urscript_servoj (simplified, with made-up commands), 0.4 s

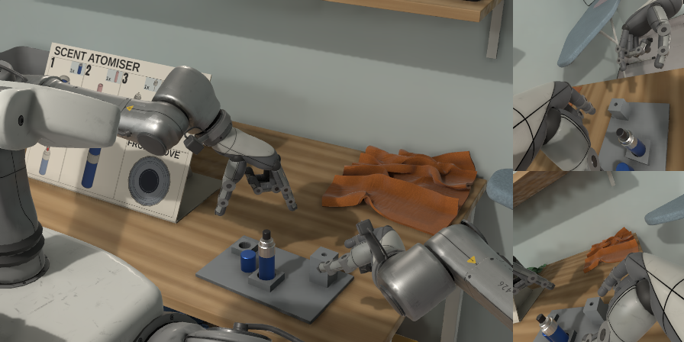R joints 46 81 -46 125 -122 26 -77, 549 -141 128, 12 85 -51, 99 -14 0, 39, tips 12 13 134, 16 89 135, 7 47 80, -11 43 71. L joints 83 56 -69 126 72 -60 44, 578 28 147, 0 -1 -100, -64 76 0, 73, tips 9 10 133, 16 -113 134, 7 -47 81, -11 -43 72. Torso joints 538. Camera -372 -554 816, 75 46 -47, 52 -86 -1
right: servoj([0.8072, 1.4051, -0.8074, 2.1859, -2.1328, 0.4593, -1.3506])
right: rq_move(160)
right: set_thumb([0.012, 0.013, 0.134])
right: set_index([0.016, 0.089, 0.135])
right: set_middle([0.007, 0.047, 0.080])
right: set_ring([-0.011, 0.043, 0.071])
left: servoj([1.4550, 0.9755, -1.2044, 2.1921, 1.2527, -1.0558, 0.7647])
left: rq_move(75)
left: set_thumb([0.009, 0.010, 0.133])
left: set_index([0.016, -0.113, 0.134])
left: set_middle([0.007, -0.047, 0.081])
left: set_ring([-0.011, -0.043, 0.072])
set_torso([0.538])

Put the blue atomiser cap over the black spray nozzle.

right: rq_move(159)
right: set_ring([-0.011, 0.043, 0.070])
left: servoj([1.4503, 0.9844, -1.2046, 2.1940, 1.2470, -1.0591, 0.7749])
left: rq_move(108)
left: set_thumb([0.011, 0.000, 0.134])
left: set_index([0.016, -0.100, 0.136])
left: set_middle([0.007, -0.047, 0.080])
left: set_ring([-0.011, -0.043, 0.071])
